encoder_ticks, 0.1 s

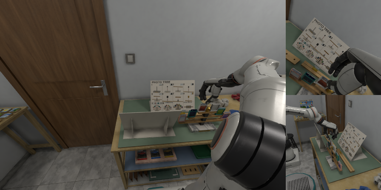R joints 49 0 91 12 76 -80, 506 -315 272, 6 -1 -100, 100 3 6, 19, tips 21 46 177, 33 87 178, 9 87 178, -15 58 87, -31 55 81. Torso joints 387. Base. Camera 30 147 636, 84 -8 -53, -9 -100 0
2600,2050,3078,2180,2916,1138,19,21,46,177,33,87,178,9,87,178,-15,58,87,-31,55,81,387,0,0,2048

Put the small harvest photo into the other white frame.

2593,2054,3067,2175,2919,1148,19,21,46,177,34,86,178,9,87,178,-15,58,90,-30,56,84,387,0,0,2048
